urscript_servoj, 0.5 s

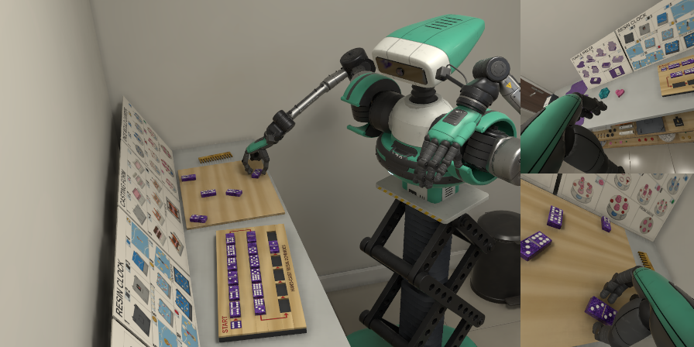R joints 81 131 -105 129 41 -46 74, 240 -570 29, 2 -1 -100, 62 -79 2, 36, tips 15 22 124, 24 72 125, 7 72 126, -10 40 66, -21 39 59. L joints 115 84 -54 119 97 -107 37, 340 332 419, 3 -1 -100, -100 -1 -3, 96, tips 15 12 123, 21 -106 124, 4 -106 125, -13 -107 122, -28 -104 102. Torso joints 289. Base. Camera 1195 1042 992, -46 -76 -46, -84 54 -7
servoj([1.4181, 2.2932, -1.8246, 2.2554, 0.7083, -0.8109, 1.2966]) # right
rq_move(160) # right
set_thumb([0.015, 0.022, 0.124]) # right
set_index([0.024, 0.072, 0.125]) # right
set_middle([0.007, 0.072, 0.126]) # right
set_ring([-0.010, 0.040, 0.066]) # right
set_little([-0.021, 0.039, 0.059]) # right
servoj([2.0041, 1.4593, -0.9393, 2.0850, 1.6953, -1.8596, 0.6437]) # left
rq_move(0) # left
set_thumb([0.015, 0.012, 0.123]) # left
set_index([0.021, -0.106, 0.124]) # left
set_middle([0.004, -0.106, 0.125]) # left
set_ring([-0.013, -0.107, 0.122]) # left
set_little([-0.028, -0.104, 0.102]) # left
set_torso([0.289])
set_base([0.000, 0.000, 0.0000])

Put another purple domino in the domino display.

servoj([1.4206, 2.2867, -1.8373, 2.2497, 0.6934, -0.8069, 1.3067]) # right
rq_move(194) # right
set_thumb([0.015, 0.031, 0.125]) # right
set_index([0.024, 0.066, 0.125]) # right
set_middle([0.007, 0.067, 0.126]) # right
set_base([0.000, 0.000, -0.0001])
